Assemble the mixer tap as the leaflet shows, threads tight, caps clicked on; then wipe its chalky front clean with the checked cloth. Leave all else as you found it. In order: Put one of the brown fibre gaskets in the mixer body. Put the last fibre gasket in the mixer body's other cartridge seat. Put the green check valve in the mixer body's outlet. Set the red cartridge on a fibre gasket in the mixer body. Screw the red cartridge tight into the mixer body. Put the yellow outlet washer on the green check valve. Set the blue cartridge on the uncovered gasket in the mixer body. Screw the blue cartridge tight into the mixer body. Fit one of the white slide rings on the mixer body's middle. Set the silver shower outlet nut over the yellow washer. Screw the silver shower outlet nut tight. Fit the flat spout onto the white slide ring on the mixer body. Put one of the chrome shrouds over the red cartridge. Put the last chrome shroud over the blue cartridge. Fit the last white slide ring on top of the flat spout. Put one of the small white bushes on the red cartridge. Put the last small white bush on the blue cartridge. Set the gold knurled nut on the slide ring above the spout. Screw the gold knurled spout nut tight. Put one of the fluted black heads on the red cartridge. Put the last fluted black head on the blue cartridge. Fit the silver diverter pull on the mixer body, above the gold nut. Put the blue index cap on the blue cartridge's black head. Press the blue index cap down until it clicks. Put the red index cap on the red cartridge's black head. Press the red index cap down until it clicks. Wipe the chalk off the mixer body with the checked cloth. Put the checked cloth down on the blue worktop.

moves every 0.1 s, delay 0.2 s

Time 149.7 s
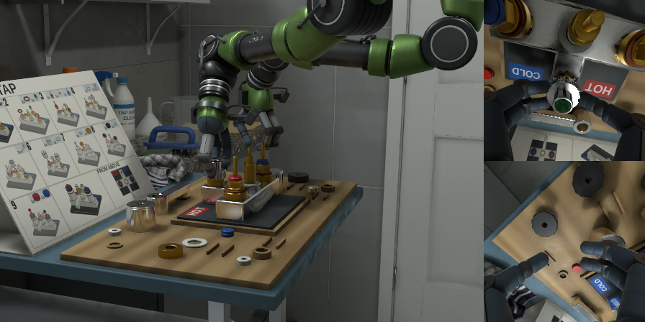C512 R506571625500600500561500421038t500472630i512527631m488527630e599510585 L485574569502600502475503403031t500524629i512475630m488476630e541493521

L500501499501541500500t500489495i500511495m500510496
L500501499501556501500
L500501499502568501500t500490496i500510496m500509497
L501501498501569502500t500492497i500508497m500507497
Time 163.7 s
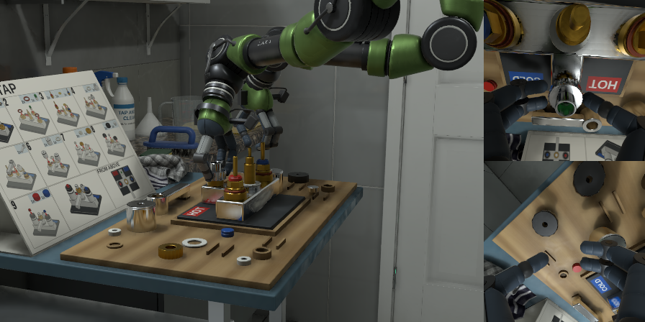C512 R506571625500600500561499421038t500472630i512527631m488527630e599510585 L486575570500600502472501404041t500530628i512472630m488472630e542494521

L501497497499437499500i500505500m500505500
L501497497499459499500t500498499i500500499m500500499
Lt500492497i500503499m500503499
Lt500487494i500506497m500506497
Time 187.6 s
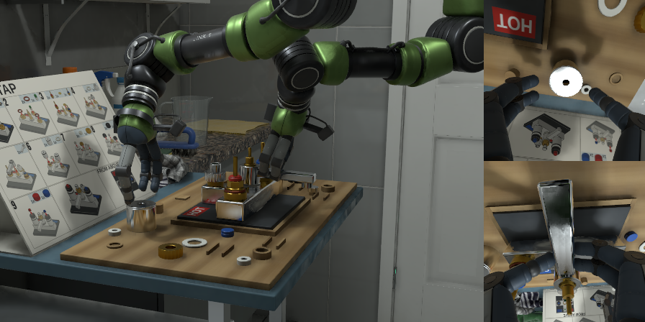C512 R513572560474597505471497404019t500482629i512518630m488518630e601511575 L454574539500600500474500403066t500542641i512459643m488458642e527490511

R501491500500499500500t500497499i500504499m500504499 L502520499
R501480502500498500500t500501499i500500499m500500499 L501518499t500496494i500504494m500505494
R501468510500495499500t500493500i500508500m500507500 L501512500t500488488i500512488m500513488
R501460520500492497500t500484507i500516507m500516508 L502508499t500488489i500512489m500512489
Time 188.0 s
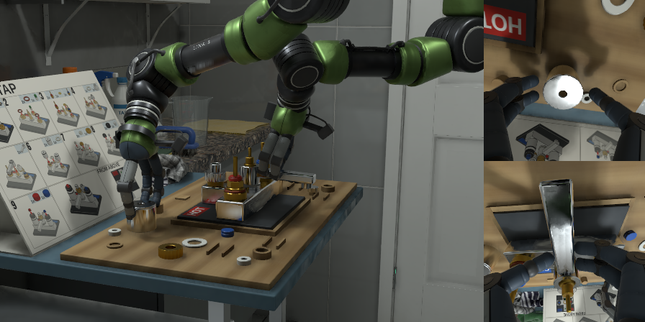C512 R513571560474597505470497405025t500478629i512521630m488521630e601511575 L454581539500600499474499403066t500542641i512459643m488459642e525488512

R501462536501489494500t500483511i500516511m500516511 Lt500495497i500500499m500499500
R501468551502488491500t500488510m500512510 Lt500501502i500498502m500498502
R502476561502486490500t500492506i500508506m500508506 Lt500499502i500501502m500501502
R501481565502484489500t500496503i500504503 L501499500t500496500m500504499
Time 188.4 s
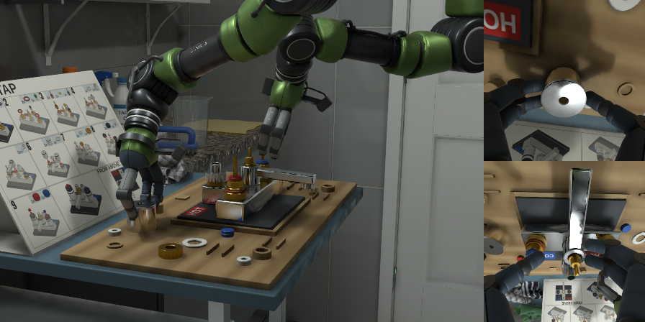C512 R513559567478597503479499402055t500464637i512536638m488535638e603511576 L454584538500600499474499403048t500533632i512467634m488467634e522485514

R501490565501482490500 Lt500496498i500504498m500504498
R501501563501482490500 L501497500
R501521555501484492500 L502490500
R501537545501487493500 L503480500500501500500
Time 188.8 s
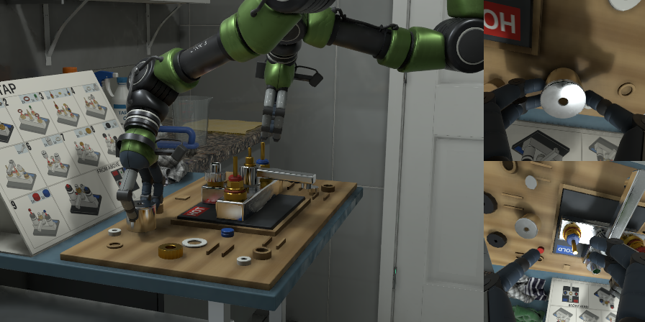C512 R513554587489599501497501400066t500458641i512541642m488541642e603511579 L454584539500600499474499403046t500532633i512468634m488469634e521484514

R501545535501490495500 L509468501500506500500
R501543528500492496500 L517461501500512500500m500502499
R501534520500494497500 L525462502500518499500
R501525514500495498500 L530466503500522499500t500497498
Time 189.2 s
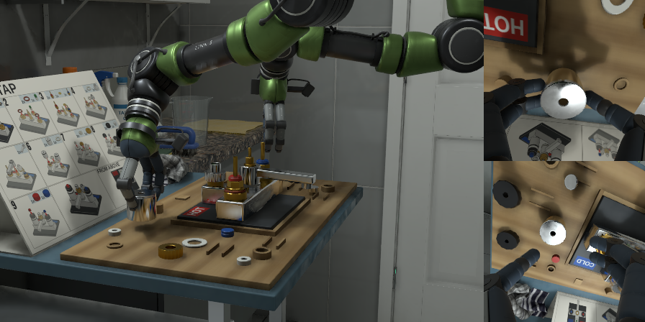C512 R513565602498600500511501401066t500458641i512541642m488541642e603511581 L455578539499600500471499404046t500532632i512469634m488469634e526489511

R501515508 L531471504500524499500
L532473505500525500500
R501502501 L531474504500525500500t500497499i500503499m500503499
L532474505500526500500m500503498
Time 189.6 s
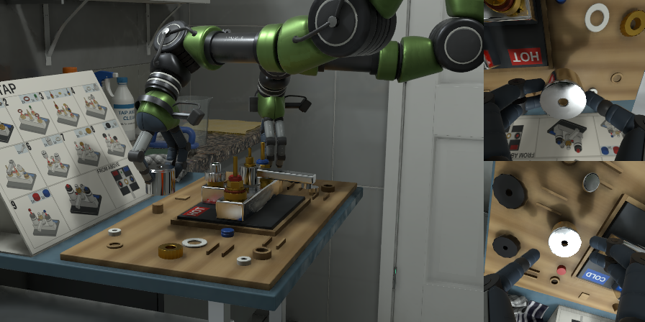C512 R513573607500600500517500401066t500458641i512541642m488541642e602511582 L464567540500600500450500414046t500531631i512468634m488469633e540500504

L531474504500526500500
L531475505500526500500
L531475505500525500500i500503498
L531475505500525499500
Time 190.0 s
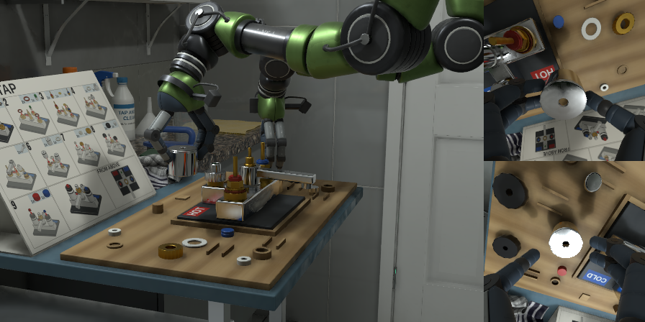C512 R513573607500600500517500401066t500458641i512541642m488541642e602511582 L474559542500600500427500431045t500531631i512469634m488469632e551506499

L531475505500525499500
L531476505500525499500
L531478505500525500500
L531482505501524500500
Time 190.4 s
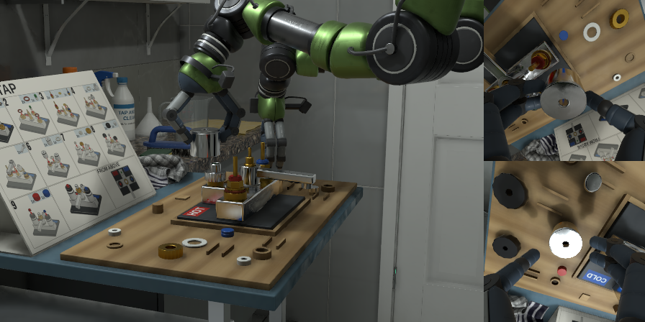C512 R513573607500600500517500401066t500458641i512541642m488541642e602511582 L483551544500600500411500454045t500532631i512469633m488469632e559509493

L527495504501521500500
L522511503500517500500
L514524501500511500500
L507531501
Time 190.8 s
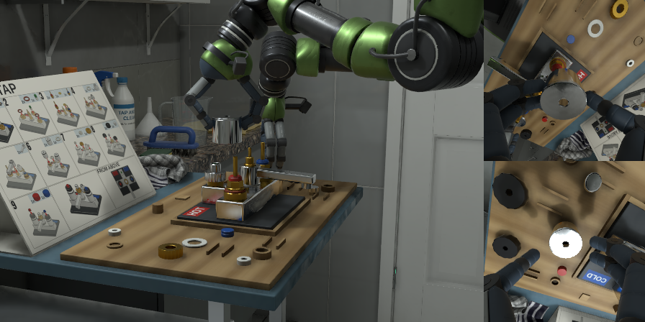C512 R513573607500600500517500401066t500458641i512541642m488541642e602511582 L493547546500600500402500479045t500532631i512469632m488469632e566511488

L503530500
L501525500
L501515499
L501507499
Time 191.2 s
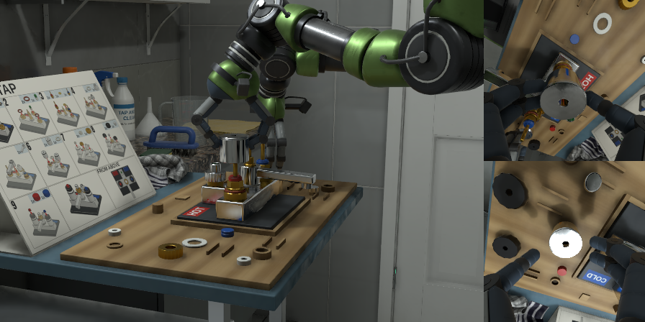C512 R513573607500600500517500401066t500458641i512541642m488541642e602511582 L495556546500600500401500486045t500532631i512469632m488469632e569511485

Lt500496498
hold
hold
R501506499 L502505499
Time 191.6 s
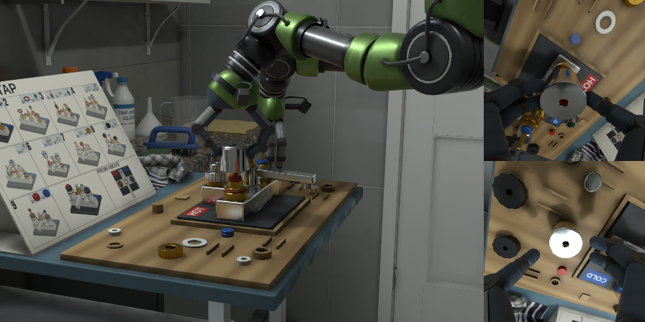C512 R513573607500600500517500401066t500458641i512541642m488541642e602511582 L495559546500600500401500486045t500531631i512469632m488469632e570511484

R502513499 L503509499501500501500
R502519499 L503512499
R502521500 L503510499
R501520500 L502508500
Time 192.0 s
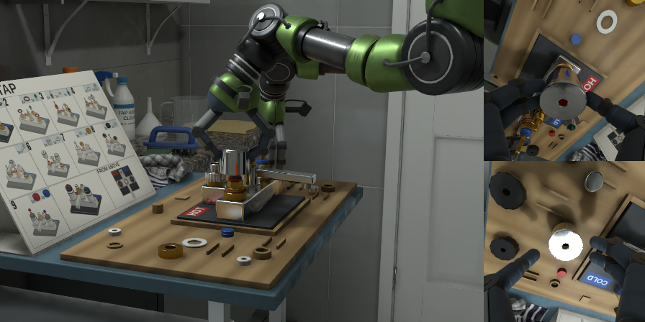C512 R513576607500600500517500401066t500458641i512541642m488541642e602511582 L495561546500600500401500486045t500531631i512469632m488469632e570511484

R501518500t500504494i500496494m500495494 L501507500
R501513500t500512488i500488488m500488488
R501509499t500512489i500488489m500488489
Rt500504497i500501500m500501500
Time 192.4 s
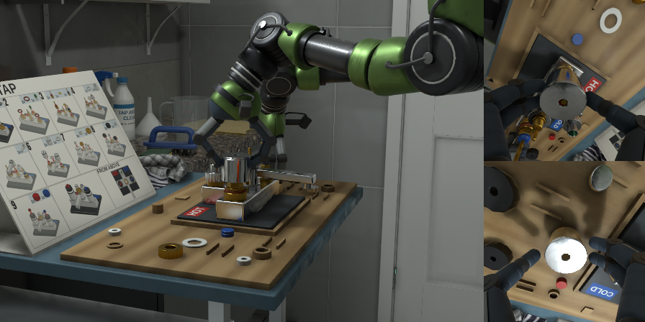C512 R514582607500600500517500401060t500461639i512538639m488538639e601511582 L496564546499600501401499486045t500531631i512469632m488469632e571511483

Rt500499502i500502502m500502502
Rt500501502i500500502m500500502
Rt500504500i500496499m500496499
hold
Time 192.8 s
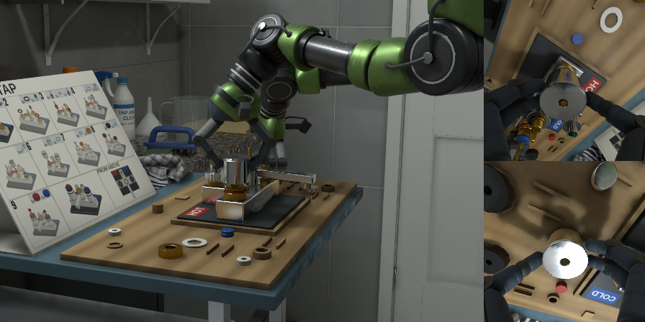C512 R514584607500600500517500401050t500467633i512534635m488534635e601511582 L495565546499600501401499486045t500531631i512469632m488469632e571511483

Rt500504499i500497499m500497499 L501499499
hold
Ri500498499
Rt500503498m500498499
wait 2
Ri500497499
R501498500m500497499
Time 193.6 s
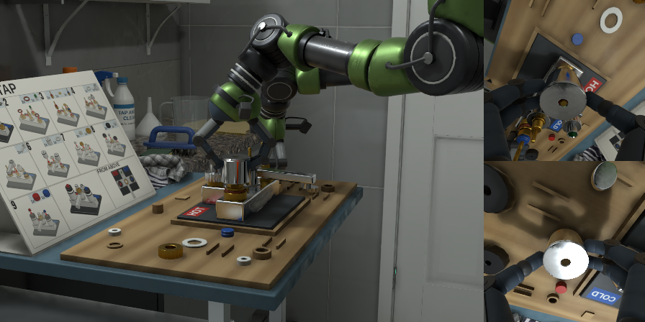C512 R514584607500600500517500401046t500469633i512532634m488531634e601511582 L496565546499600501401499486045t500531631i512469632m488469632e571511483

hold
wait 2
Ri500497499 L501508500
L501516500
Rm500498499 L501521499
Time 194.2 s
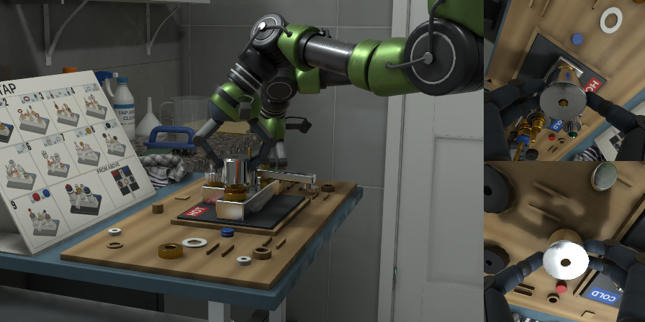C512 R514584607500600500517500401046t500469632i512531634m488531634e601511582 L496565546499600501401499486045t500531631i512469632m488469632e571511483

R500497499 L501520499t500497499i500502499m500502499
R500490499 L501513499500501500500t500499500i500501500m500501500
R500480497500499500500 Lt500501501i500499501m500499501
R499466491500495500500 Lt500502503i500498503m500498503
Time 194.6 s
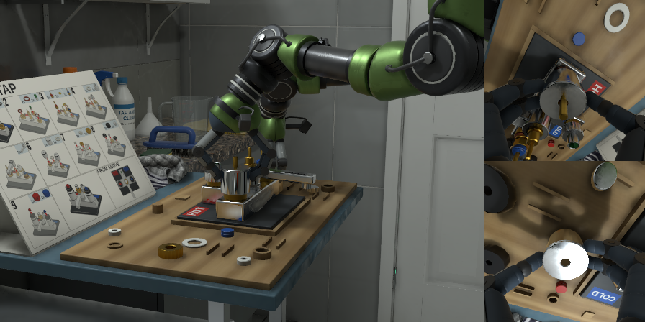C512 R514584607500600500517500401046t500469632i512531634m488531634e601511582 L496570546499600501401499486045t500531631i512469632m488469632e571511483

R498453484500490500500 L501498499t500503505i500497505m500497505
R496445475500485500500 L501490499t500504507i500496507m500496507
R495441469500481500500 L500479498t500502501i500502496m500502496
R494441465500478500500 L498465494500498500500i500500499m500500499
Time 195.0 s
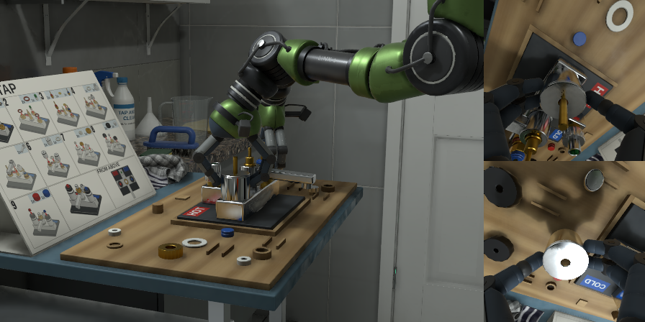C512 R513575605500600500521500402046t500469632i512531634m488531633e603511582 L496572546499600501401499487050t500534634i512466635m488466635e571511483

R493443463500477500500 L493457487500495500500t500497497i500502498m500502498
R493452462500476500500 L485461473500489500500t500497494i500502496m500498501
R493463462500476500500 L478475461500483500500t500500501i500501499m500501499
R494483466499479500500 L475502455500481499500t500500496i500501496m500502495
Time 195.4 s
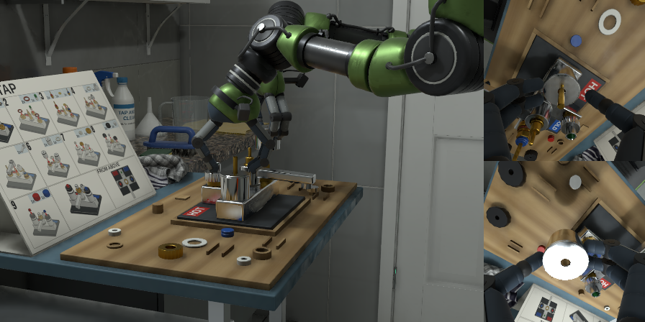C512 R511557595500600500542501409046t500469632i512531634m488531633e604511581 L495563544499600501401499485052t500535635i512466636m488466636e571511483

R495501473499483500500 L475527457499481499500t500500499i500499500m500501499
R497518482499489500500 L478546461499484499500t500496498i500501500m500501500
R499527491 L481554466499485500500t500501500i500500499m500500499
R500528497 L484553471499488501500t500498499i500502499m500502498
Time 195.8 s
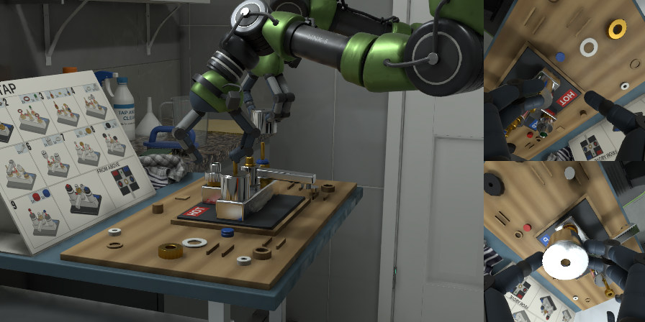C512 R509549584500600500563500422046t500469632i512531634m488531633e604511580 L487560532500600501406500467049t500533631i512468632m488468633e570511482

R501524499 L487547476499490501500t500502500i500499500m500499500
R501515500 L491536482500492501500t500498499i500501500m500500501
R502508500500500500500 L494526487500494501500t500501500i500499500m500499500
L497515492t500498499i500502499m500502498
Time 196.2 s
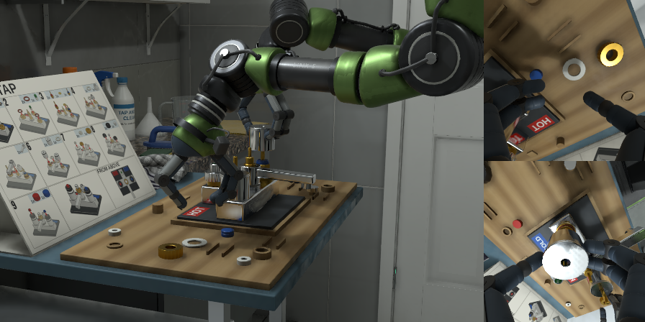C512 R508557582500600500567500425046t500469632i512531634m488531633e605511580 L481577522500600500412500453047t500532631i512469632m488468632e568511483

Lt500496499i500503499m500504498
R501499500 Lt500495498i500504498
L501499500500500500500t500502499i500499499m500499499
L501499500
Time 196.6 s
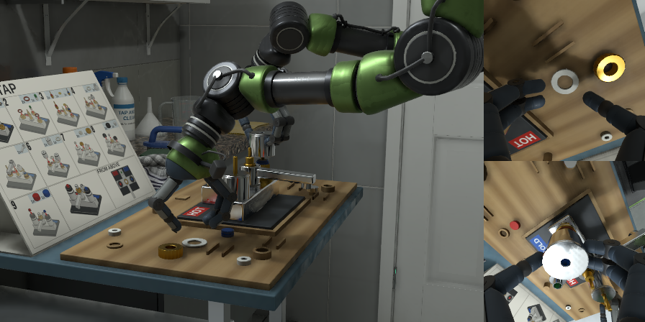C512 R508559581500600500567500425046t500469632i512531634m488531633e605511580 L479584519500600500414500448044t500531630i512469632m488469631e567511483

Ri500497498
R502501500 L501503499
R502506499 L502508498
R503510499m500497499 L503513498
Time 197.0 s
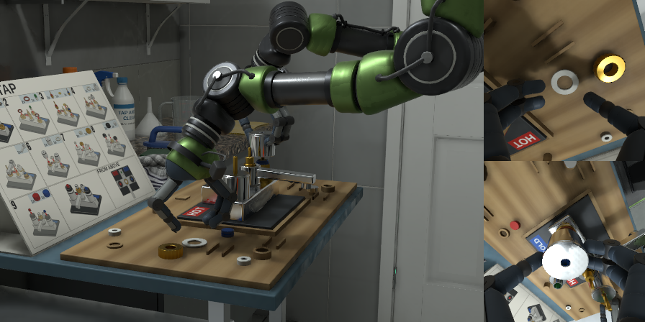C512 R508559582500600500567500425046t500468632i512531633m488531633e605511580 L479584519500600500414500448046t500532629i512469631m488469631e566511483

R502510499i500498499 L503515498
R502508499 L503514499
R501507500 L502510499
R501505500 L501506500t500492500i500508500m500508500
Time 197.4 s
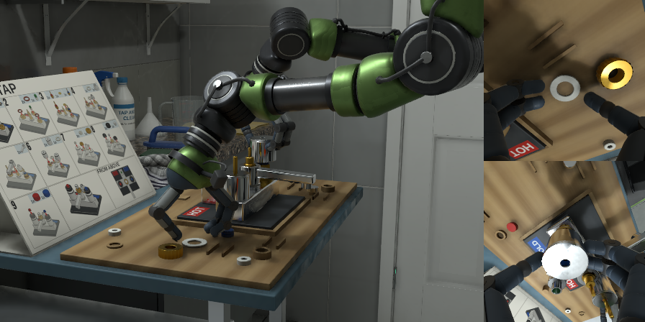C512 R508562581500600500567500425046t500468632i512531633m488531633e606511580 L480588518500600500414500448047t500533629i512469631m488468631e566511483

R501503500 L501503500500501500500t500488500i500512500m500512500
Rt500503498 Lt500488500i500512500m500512500
Lt500494500i500504500m500505500
Lt500500499i500501499m500500499
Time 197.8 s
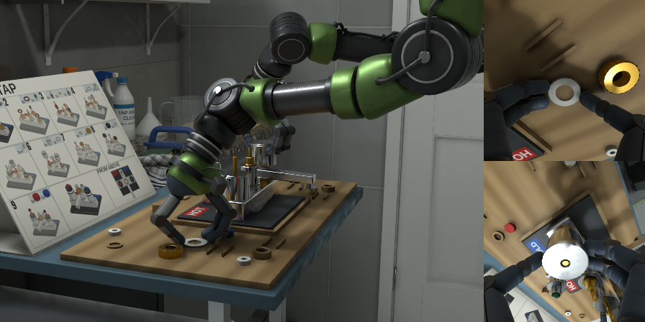C512 R509564581500600500567500425046t500468632i512531633m488531633e606511580 L480590518500600500414500449032t500525629i512476631m488476631e566511484

Ri500497499m500497498 Lt500499498i500502498m500501498
Lt500498498
Lt500495499i500505499m500504499
R501500500t500504499 Li500505499
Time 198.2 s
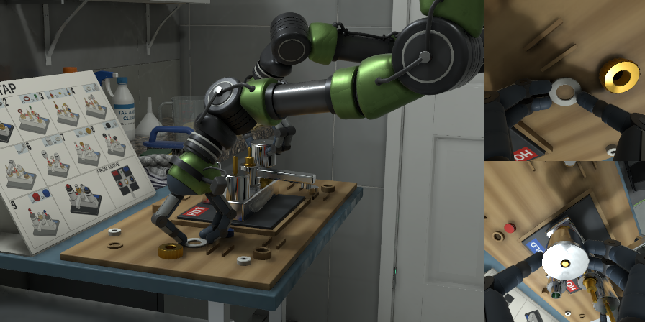C512 R509564581500600500567500425046t500468631i512531633m488531633e606511580 L480590518500600500414500449029t500523628i512477631m488477630e566511484

R501507500
R501516500
R501520500 Li500505498m500504498
R501520500t500503499i500498499m500498499 L502500499
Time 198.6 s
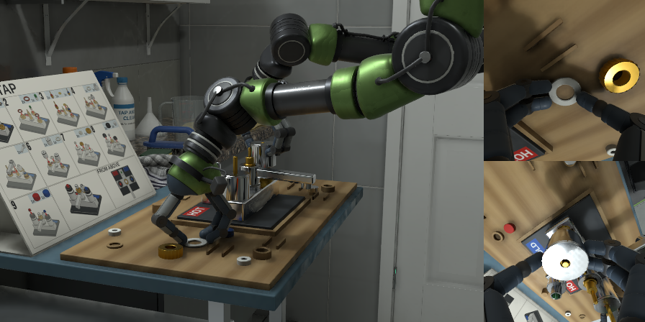C512 R509565581500600500567500425046t500468631i512531633m488531632e606511580 L480590518500600500414500449029t500523629i512477631m488478631e566511484

R501513499500501500500t500501500i500499500m500499500 L502492499
Rt500499501i500501501m500501501 L502481501500501500500
R501501499t500498503i500502503m500502503 L504466506500502500500
R501497500t500497505i500503505m500503505 L508454514500503500500
